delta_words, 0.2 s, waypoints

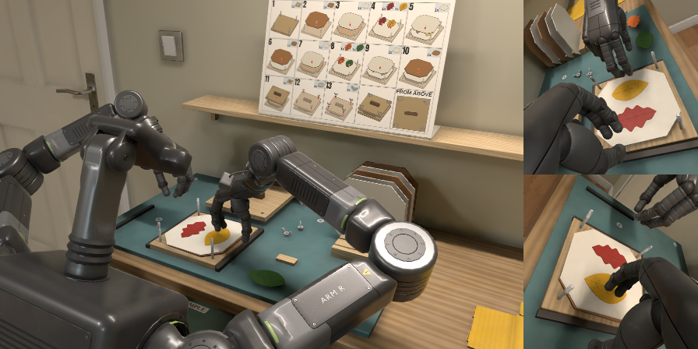R -66 504 893, 0 100 0, -71 0 70, 63, tips 15 8 124, 24 85 126, 6 86 125, -9 40 66, -21 39 59. L -213 465 1011, 0 98 -18, -96 5 27, 13, tips 15 -32 124, 23 -59 125, 6 -60 126, -10 -40 66, -21 -39 59. Base. Camera 578, 0 39 92, 100 1 0

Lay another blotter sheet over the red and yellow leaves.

R right 60 up 20 near 70 cw 27 close 1t500500500i500501500m500500500r500500500l501500500 L right 50 up 10 near 10 tipnear 16 ccw 22 tipleft 2 open 1t500499500i500500501m500500500r500500500l499501501 B500500499
